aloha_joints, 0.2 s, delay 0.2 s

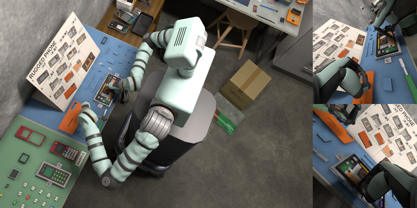R joints 42 17 -79 114 46 -126 136, 313 27 828, 2 1 -100, 100 1 2, 0, tips 17 37 67, 15 38 104, 5 37 63. L joints 14 55 -30 122 -145 67 158, 373 198 862, 0 0 -100, -64 77 0, 0, tips 14 -35 88, 16 -43 89, 6 -38 54. Torso joints 295. Base. Camera 80 625 2297, -1 -40 -92, -91 -38 17
[0.244, 0.957, -0.520, 2.135, -2.530, 1.176, 2.760, 0.00, 0.014, -0.035, 0.088, 0.016, -0.043, 0.089, 0.006, -0.038, 0.054, 0.735, 0.289, -1.383, 1.986, 0.796, -2.203, 2.370, 0.00, 0.017, 0.037, 0.067, 0.015, 0.038, 0.104, 0.005, 0.037, 0.063, 0.295, 0.000, 0.000, 0.000]

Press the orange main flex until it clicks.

[0.246, 0.959, -0.519, 2.137, -2.529, 1.178, 2.761, 0.00, 0.016, -0.039, 0.085, 0.018, -0.039, 0.087, 0.006, -0.037, 0.052, 0.727, 0.287, -1.382, 1.986, 0.803, -2.209, 2.366, 0.00, 0.018, 0.037, 0.068, 0.014, 0.042, 0.105, 0.005, 0.037, 0.063, 0.294, 0.000, 0.000, 0.000]
